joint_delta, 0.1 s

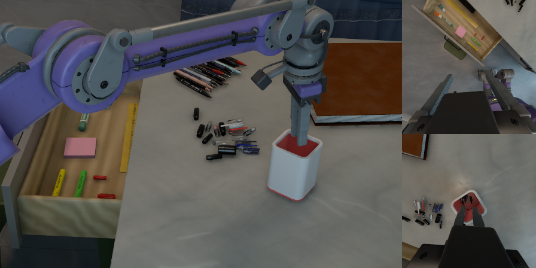R joints 6 54 80 2 68 20, 703 -255 293, 14 0 -99, -46 -89 -6, 17. L joints 11 -5 74 3 76 -11, 400 248 533, 0 0 -100, 0 -100 0, 80. Torso joints 21. Camera -150 -820 979, 59 57 -57, 72 -70 5

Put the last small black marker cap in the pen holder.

R501424502500500499529
